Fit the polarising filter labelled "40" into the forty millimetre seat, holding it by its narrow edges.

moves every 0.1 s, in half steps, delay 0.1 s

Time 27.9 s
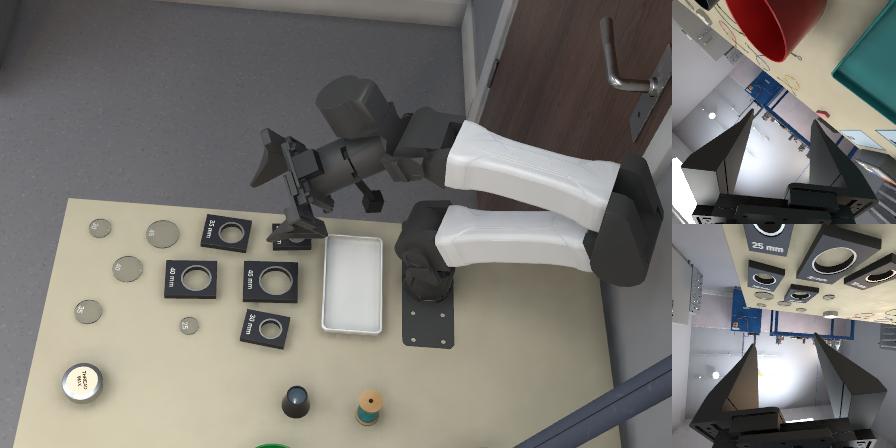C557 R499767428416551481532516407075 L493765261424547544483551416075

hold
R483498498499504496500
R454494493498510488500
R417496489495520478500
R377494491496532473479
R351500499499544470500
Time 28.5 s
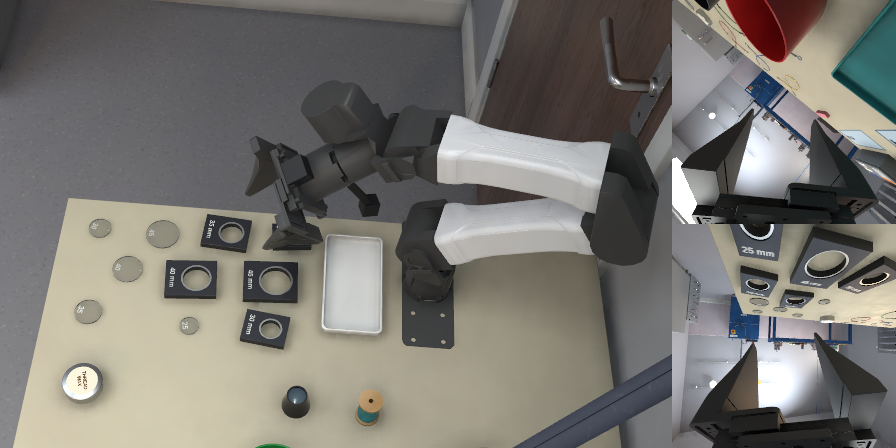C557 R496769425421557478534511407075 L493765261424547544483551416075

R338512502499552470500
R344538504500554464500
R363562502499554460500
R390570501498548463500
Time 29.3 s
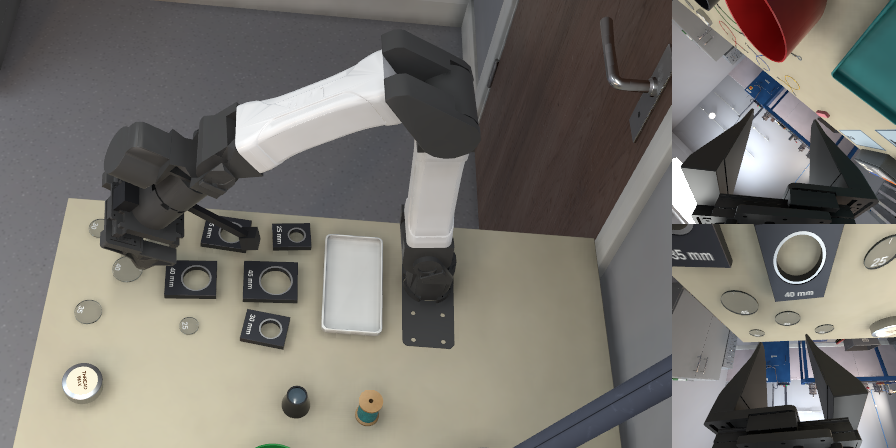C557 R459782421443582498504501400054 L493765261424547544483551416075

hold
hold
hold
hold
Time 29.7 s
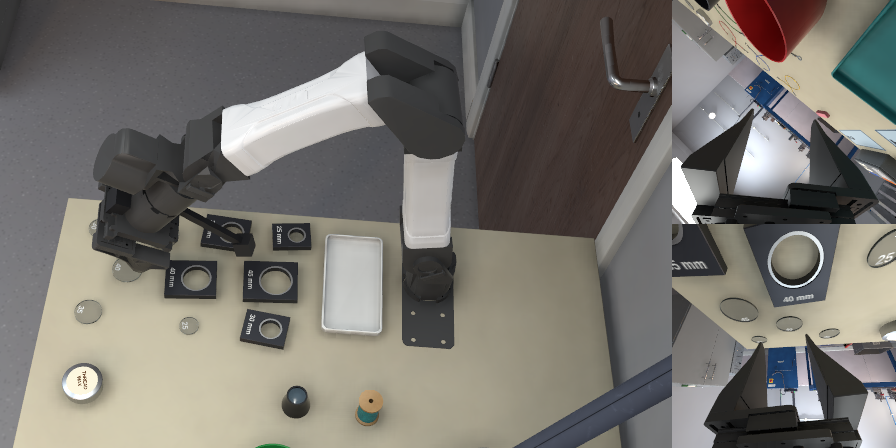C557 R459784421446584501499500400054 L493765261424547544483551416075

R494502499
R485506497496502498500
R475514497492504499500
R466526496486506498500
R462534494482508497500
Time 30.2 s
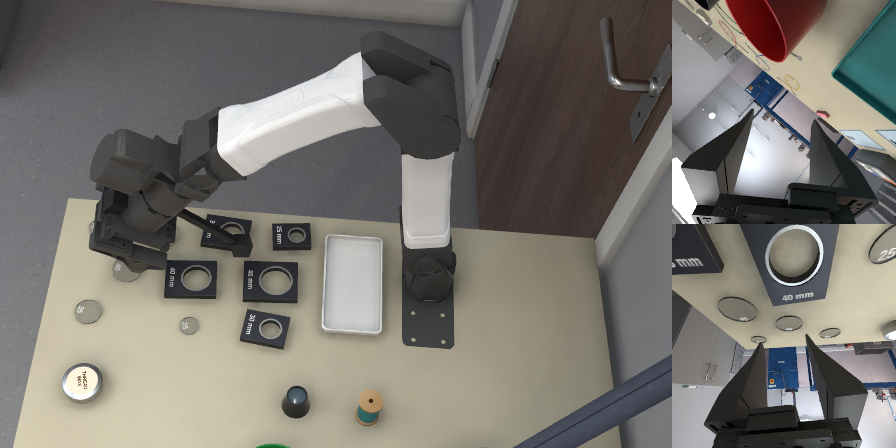C557 R458785422446584500499499400054 L493765261424547544483551416075

R461534493483508498500
R464524493484508500500
R469512494
hold
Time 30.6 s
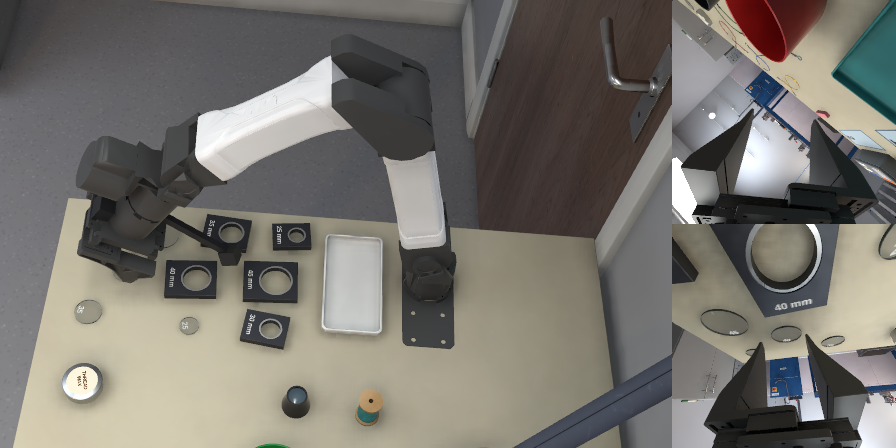C557 R455791421450586497495493400054 L493765261424547544483551416075

R479498496
hold
hold
R484500500
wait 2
R492514499497502500496
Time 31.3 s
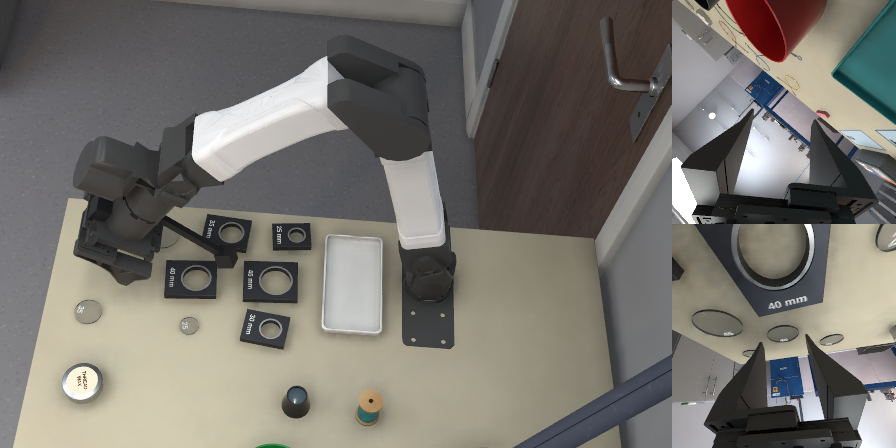C557 R454791420449586495495491401054 L493765261424547544483551416075

R499526498496502498500
R502534499496502495500
R503536500
R506534501
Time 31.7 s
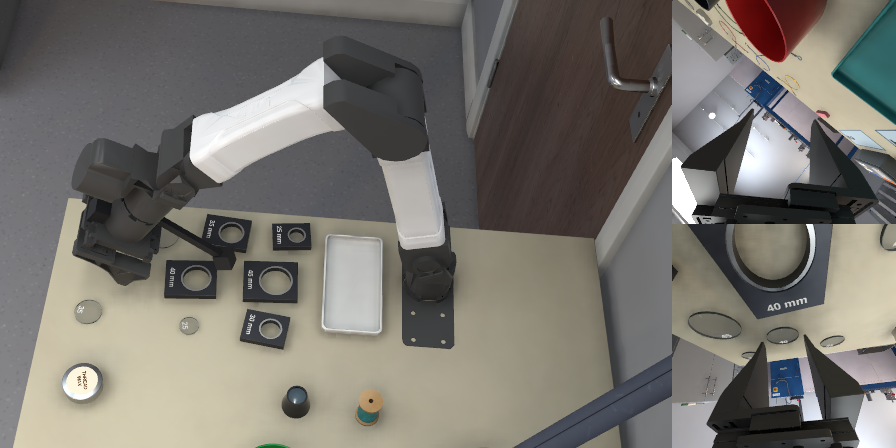C557 R454792420449586495495491401050 L493765261424547544483551416075

hold
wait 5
R508526501498500494500
R508524501499500493493
hold
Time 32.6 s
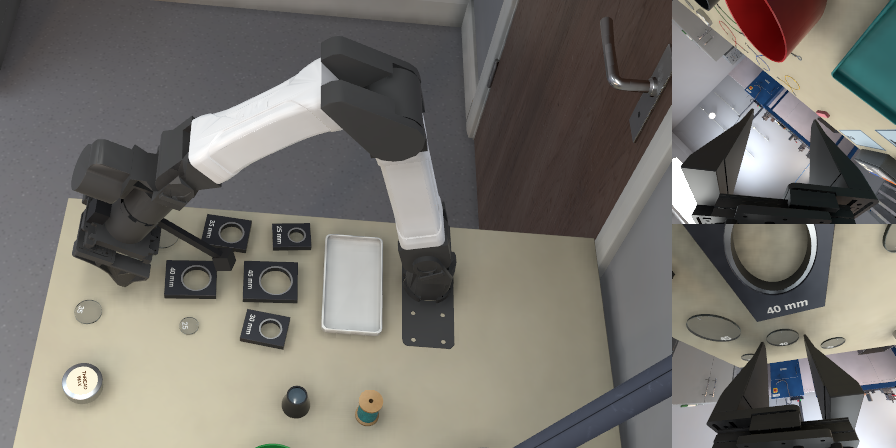C557 R454792420449586495495491401049 L493765261424547544483551416075

R511524501499500493493
hold
R511524501499500493493
hold
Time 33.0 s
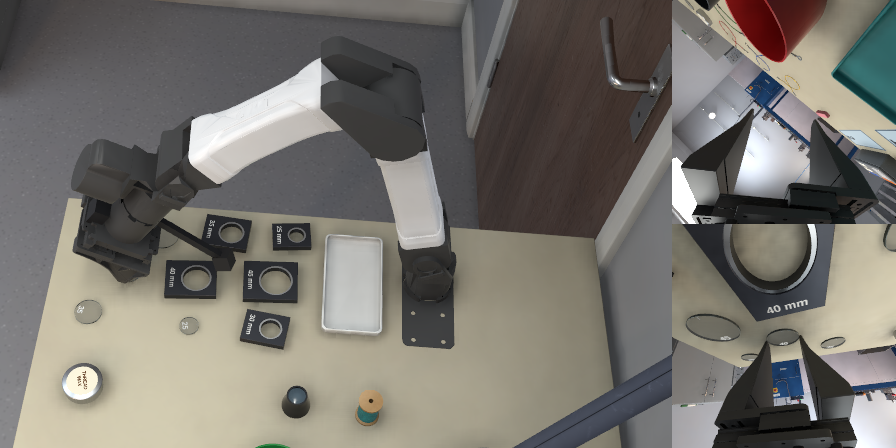C557 R454792420449586495495491401039 L493765261424547544483551416075

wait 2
R506484501499498498500
R504450499500496503500
R529436495499494498500
R559428491499492496500
R576426486499490496500
R592442483
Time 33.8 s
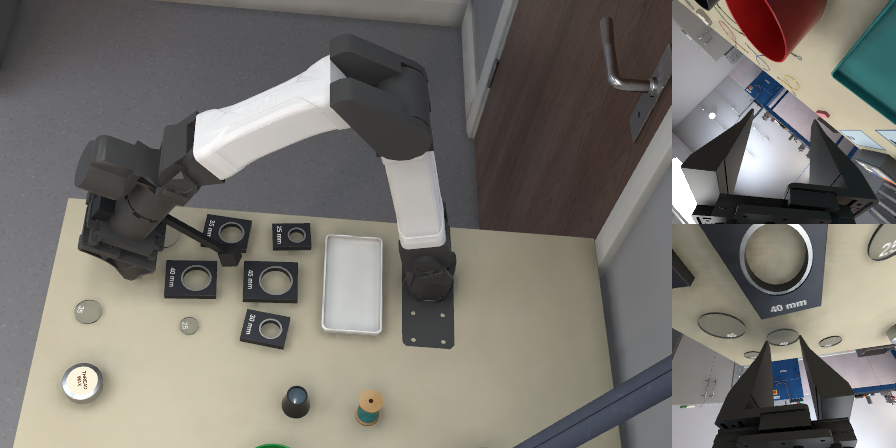C557 R457788420451587495496491400039 L493765261424547544483551416075

R611472482500490490500
R620500481
R609514482
R589522483499492493500
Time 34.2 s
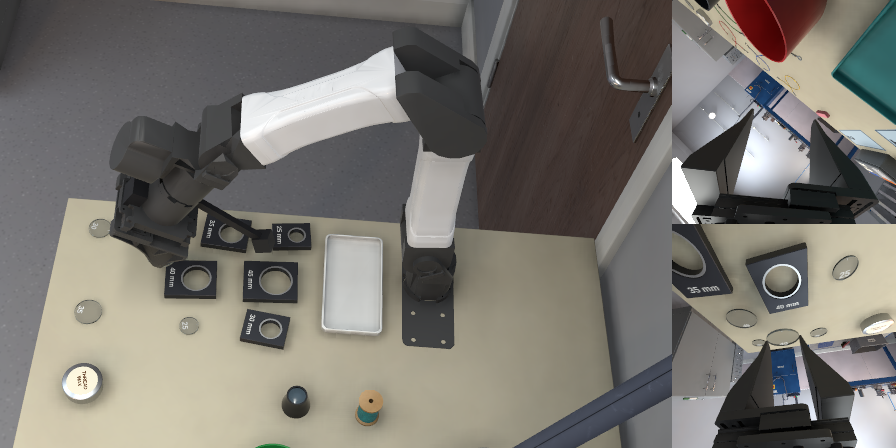C557 R468780419450586493498491400039 L493765261424547544483551416075

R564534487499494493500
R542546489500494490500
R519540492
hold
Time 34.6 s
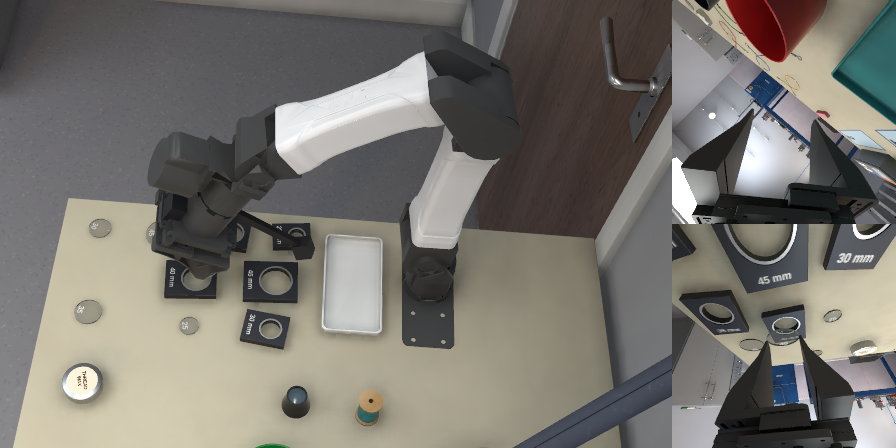C557 R481785417456589493500491400039 L493765261424547544483551416075

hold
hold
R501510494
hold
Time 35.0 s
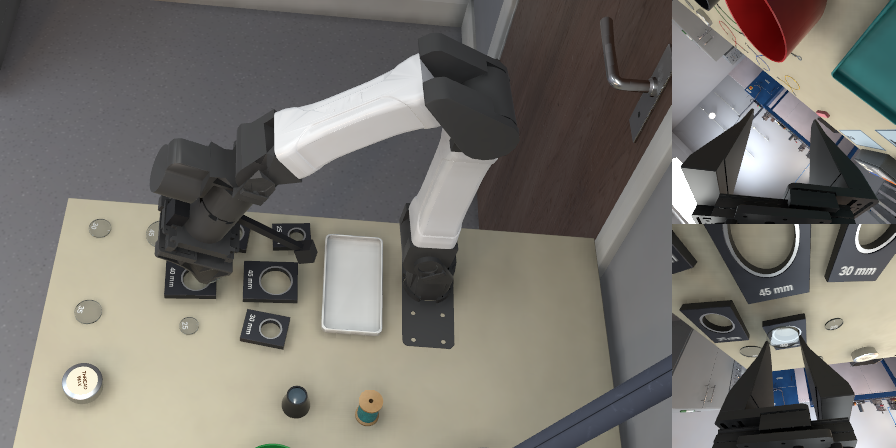C557 R481787417456590493500492400039 L493765261424547544483551416075

hold
R498508494498496491500
R494504492499496483500
R491504492499494473500
R488500489499494467500
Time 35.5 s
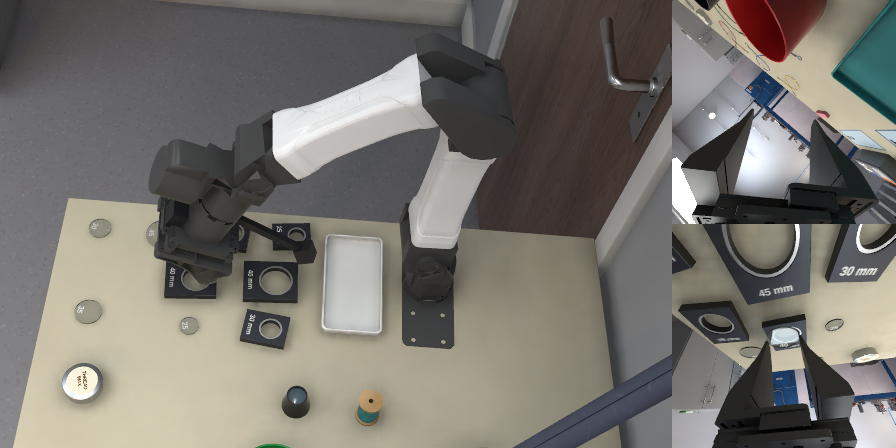C557 R481787417458590492500492400039 L493765261424547544483551416075

R494500489499494470500
R508504488499494470500
hold
hold
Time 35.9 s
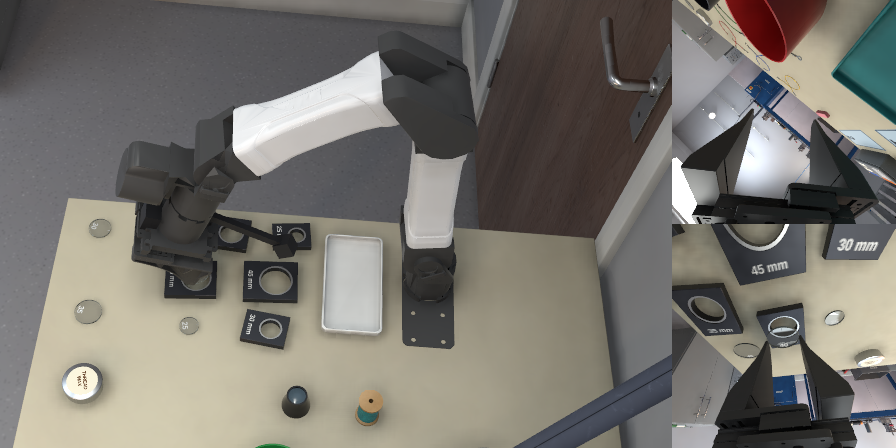C557 R477787416468594492500492400039 L493765261424547544483551416075

hold
hold
hold
hold
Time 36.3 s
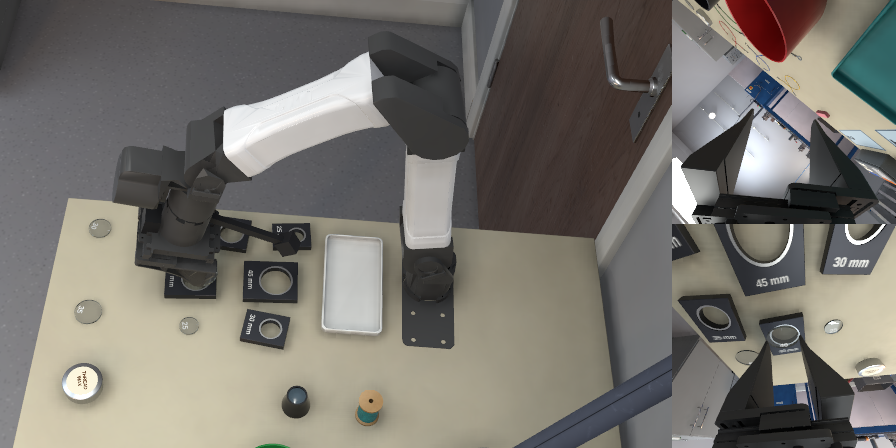C557 R479788416475596492499492400039 L493765261424547544483551416075

R497500493
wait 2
R490506498497498500500
R487512500497500500500
R488518502
R488520502497500500500
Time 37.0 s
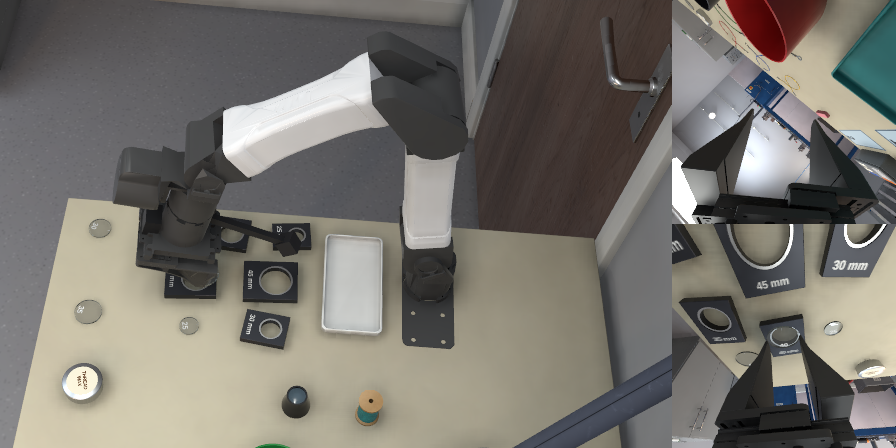C557 R480788416476597492499492400039 L493765261424547544483551416075

R490520500
R492518499
R487514500
R482510499497500503500
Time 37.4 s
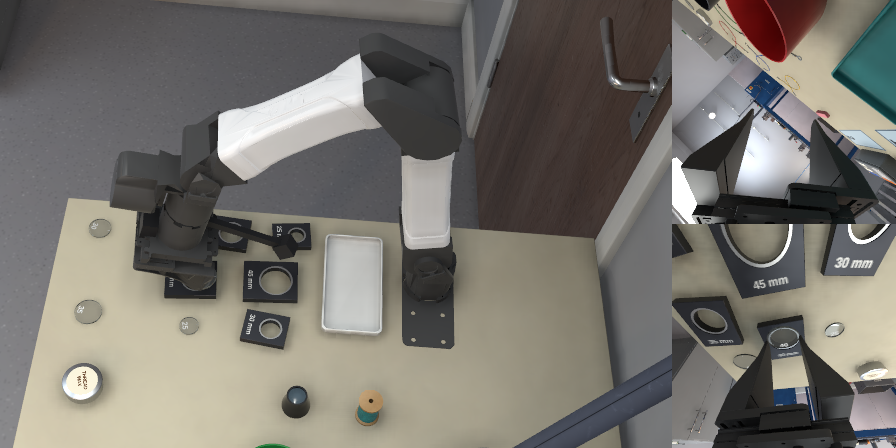C557 R479790416475597492499491400039 L493765261424547544483551416075

R480508501
R477506500
R476506502
R476506502
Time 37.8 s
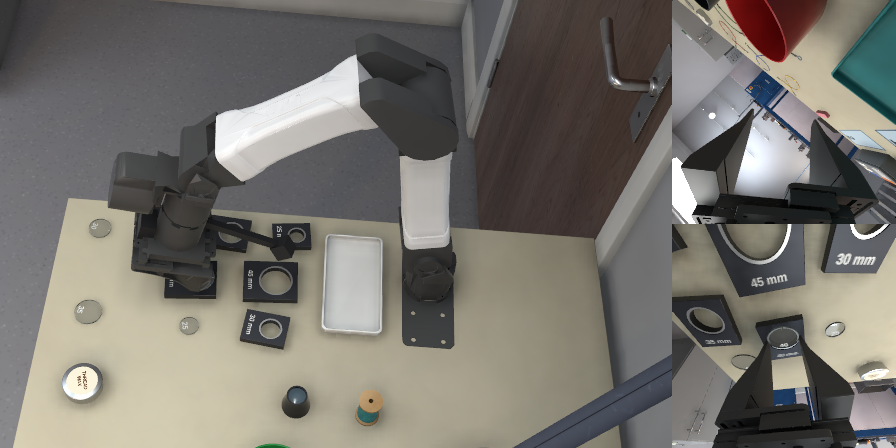C557 R478790416475597492499491400039 L493765261424547544483551416075

hold
hold
hold
hold
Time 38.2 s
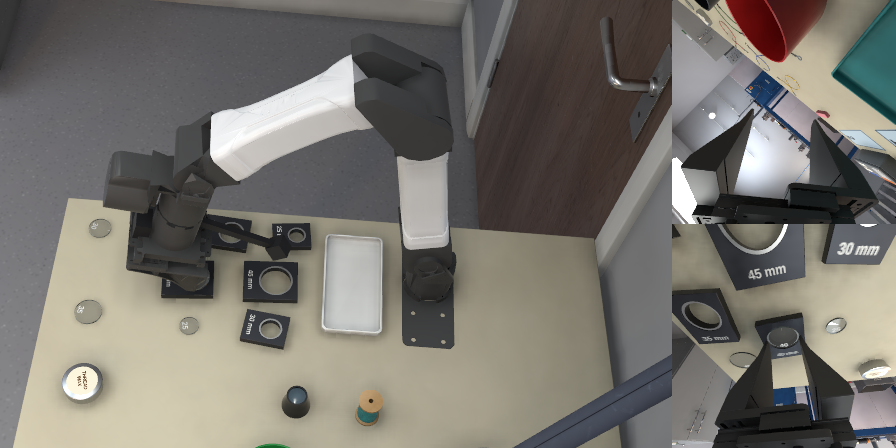C557 R477790416475596492499491400039 L493765261424547544483551416075

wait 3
R484504503
R481504502
R480504501
R480504501
hold
hold
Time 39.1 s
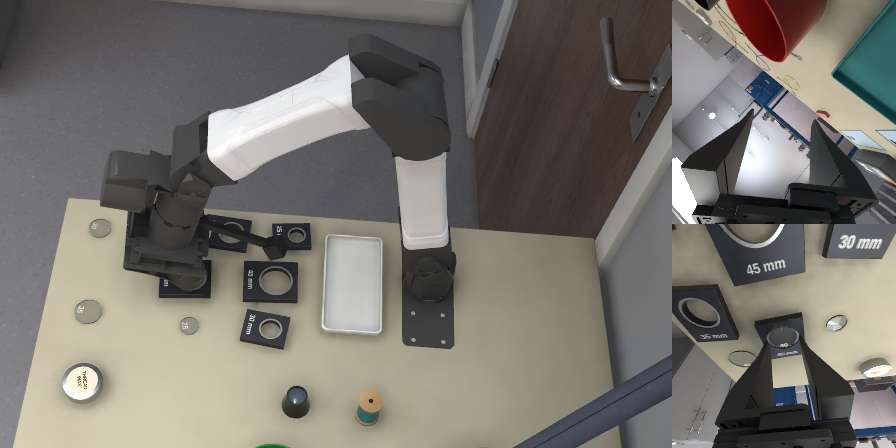C557 R475790416475596491499491400039 L493765261424547544483551416075

hold
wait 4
R484504500
R482504499500498503500
R480504501
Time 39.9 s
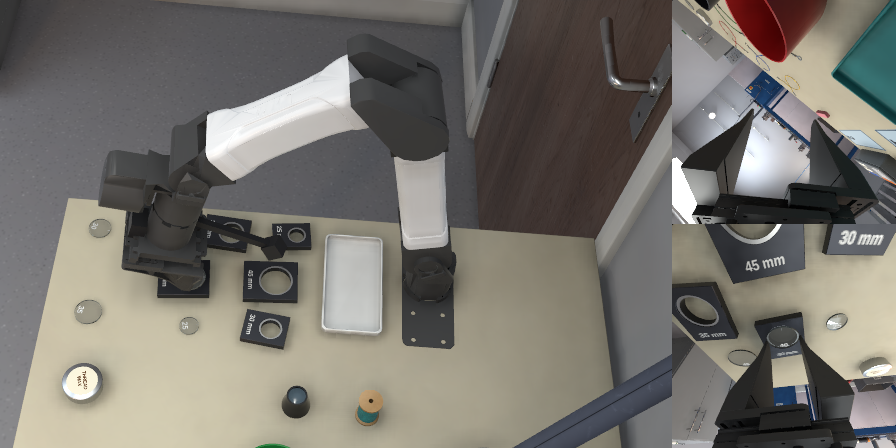C557 R475790416475596491499491400039 L493765261424547544483551416075

hold
R483504501
hold
hold
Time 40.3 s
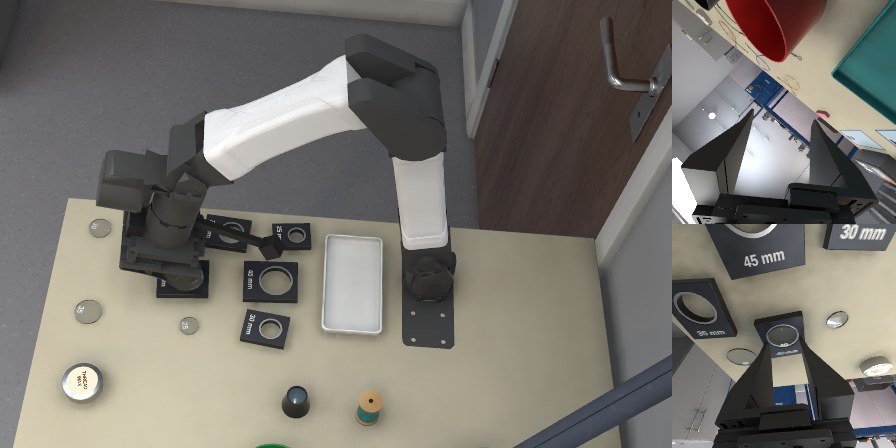C557 R474790416474596491499491400039 L493765261424547544483551416075

hold
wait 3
R487504500498500501510
R487504500498500501508
hold
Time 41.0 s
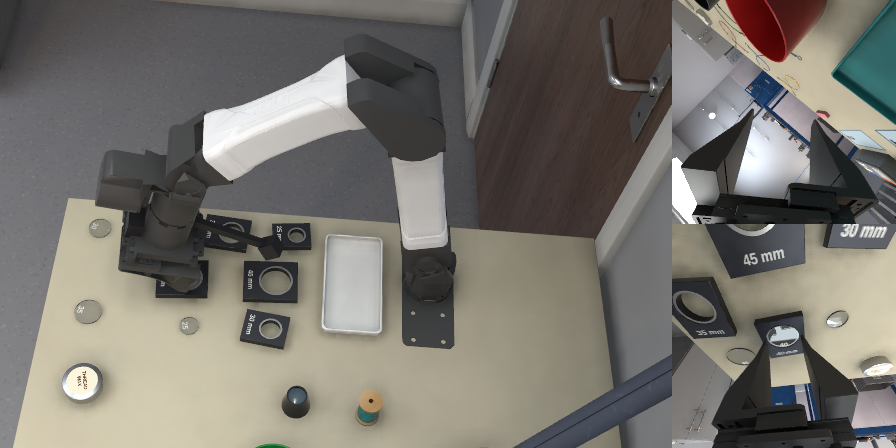C557 R474790416474596491499491400049 L493765261424547544483551416075

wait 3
R507468499500500510500
R527434499502502519500
R546408499501502530500
R555398502501502540500
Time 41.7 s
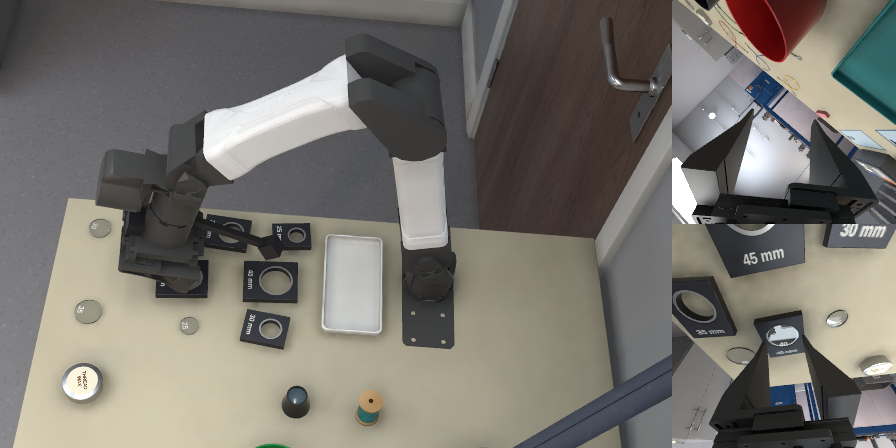C557 R474789416473596491499491400047 L493765261424547544483551416075

R545424502
R530464502501502517500
R514498502
hold
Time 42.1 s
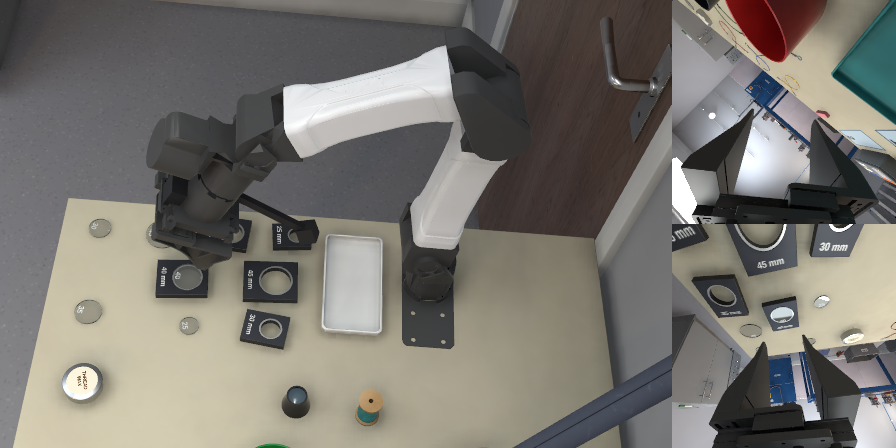C557 R481774416455589491501491400047 L493765261424547544483551416075

hold
hold
hold
hold
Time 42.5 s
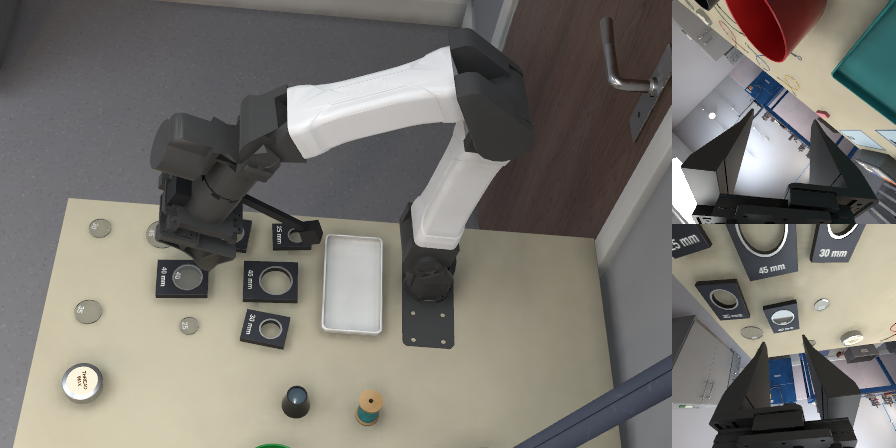C557 R482775416456589491501491400047 L493765261424547544483551416075

hold
hold
hold
hold
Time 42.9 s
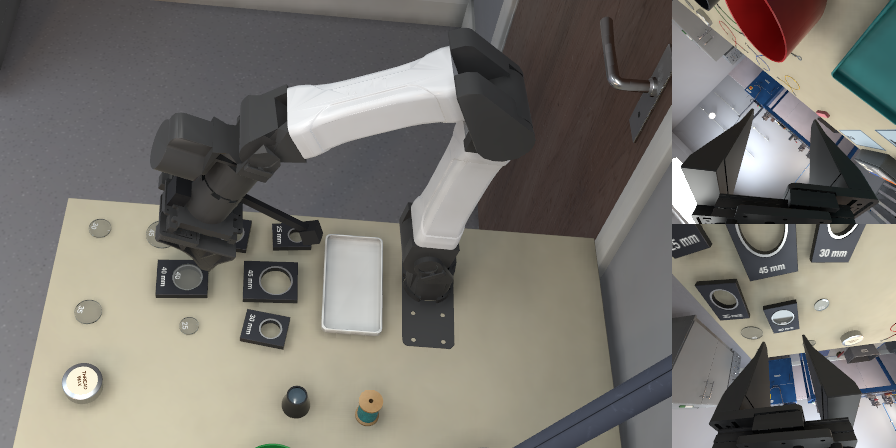C557 R482775416456589491501491400047 L493765261424547544483551416075

hold
hold
hold
hold
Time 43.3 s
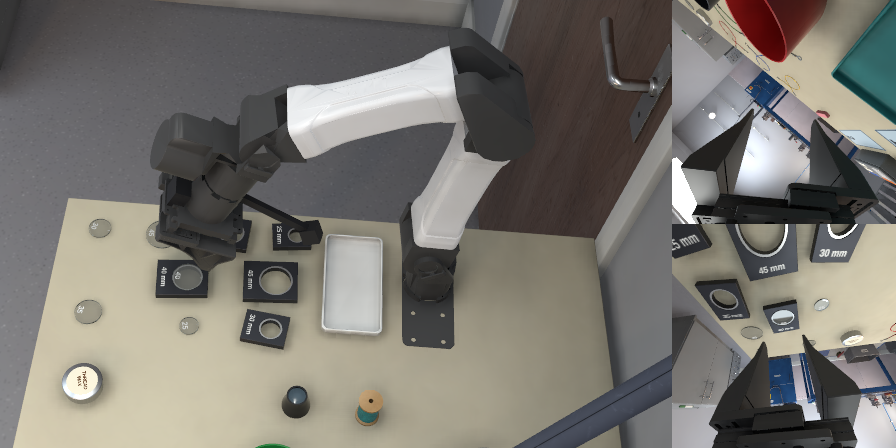C557 R482775416456589491501491400047 L493765261424547544483551416075

done
